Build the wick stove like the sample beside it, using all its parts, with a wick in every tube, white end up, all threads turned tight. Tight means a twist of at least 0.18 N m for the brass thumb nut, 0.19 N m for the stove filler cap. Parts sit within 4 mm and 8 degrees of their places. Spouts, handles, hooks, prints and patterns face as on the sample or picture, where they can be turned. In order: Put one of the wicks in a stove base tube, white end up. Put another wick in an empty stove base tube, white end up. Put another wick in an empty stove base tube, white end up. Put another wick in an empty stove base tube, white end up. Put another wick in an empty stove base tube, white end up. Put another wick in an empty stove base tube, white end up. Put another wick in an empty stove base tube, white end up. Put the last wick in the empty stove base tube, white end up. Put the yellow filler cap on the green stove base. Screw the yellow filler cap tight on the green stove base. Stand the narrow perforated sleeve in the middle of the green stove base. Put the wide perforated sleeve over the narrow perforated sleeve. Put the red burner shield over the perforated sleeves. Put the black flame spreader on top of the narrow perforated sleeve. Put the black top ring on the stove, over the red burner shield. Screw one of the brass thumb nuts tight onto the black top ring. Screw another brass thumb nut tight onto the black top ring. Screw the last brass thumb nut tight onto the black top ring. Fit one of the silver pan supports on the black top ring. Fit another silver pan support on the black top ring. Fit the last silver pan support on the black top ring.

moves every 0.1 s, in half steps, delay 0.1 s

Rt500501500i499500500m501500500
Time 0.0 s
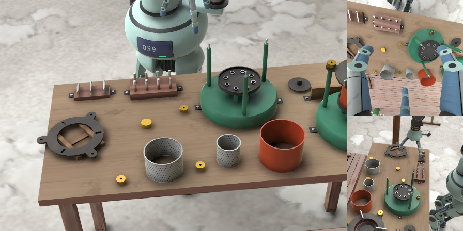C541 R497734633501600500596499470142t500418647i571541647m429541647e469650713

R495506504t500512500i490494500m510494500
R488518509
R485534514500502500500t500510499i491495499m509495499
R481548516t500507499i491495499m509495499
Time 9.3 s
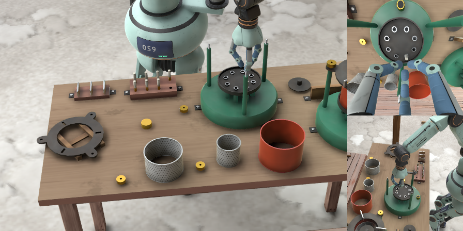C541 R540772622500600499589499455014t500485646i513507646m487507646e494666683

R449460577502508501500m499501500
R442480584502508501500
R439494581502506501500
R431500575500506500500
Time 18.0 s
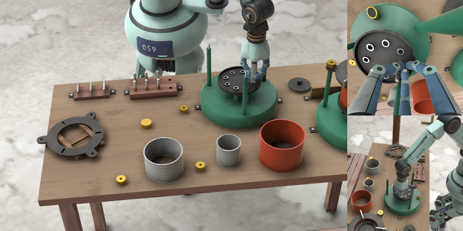C541 R549791626500600500576500435008t500489646i509506646m488507646e503675677

R462454497500506500500t500498500i503501500
R429462491500508500500t500498501i503501501
R408482486500510500500m499501501
R396500484500512500500
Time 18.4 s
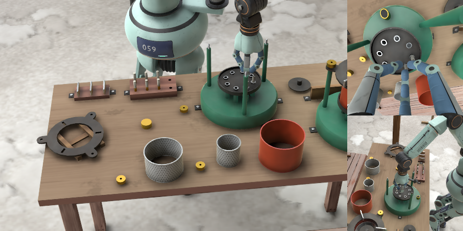C541 R541782625500600500574500432013t500485646i513507646m487507646e497669681

R394514488500512500500t500499500
R395518493502510501500
R395520503500512503500
R396520514499512502500
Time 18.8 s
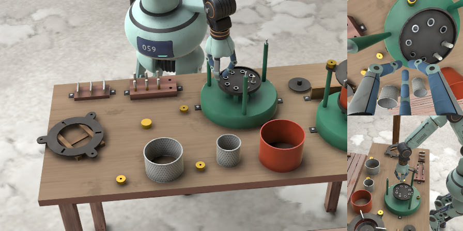C541 R517784622501600500567500426016t500484646i514508647m486508647e486665681

R401520528500510500500
R403520539502510501500
R408520549500512503500
R412520557499512502500
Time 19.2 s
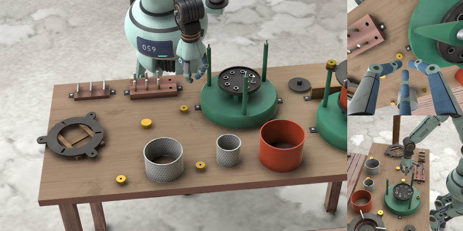C541 R495789628501600500561500421016t500484646i514508647m486508647e476662684

R415524563500512500500
R420530563502512501500
R429542554502510501500
R442554544502508501500
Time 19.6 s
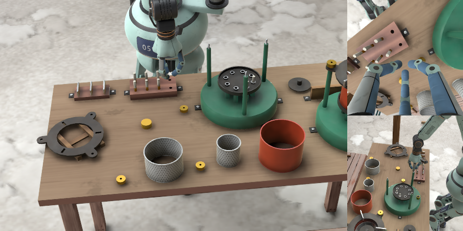C541 R476794641501600500553499415016t500484646i514508647m486508647e469659689

R468554526500506503500
R490546510
R500526500
R501508498500500500500
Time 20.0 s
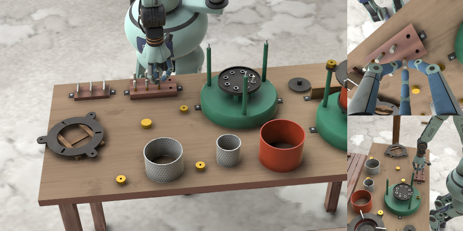C541 R468805647500600500549500413016t500484646i514508647m486508647e466663683

R500500500
hold
Rt500504501i496498500m505497500
hold
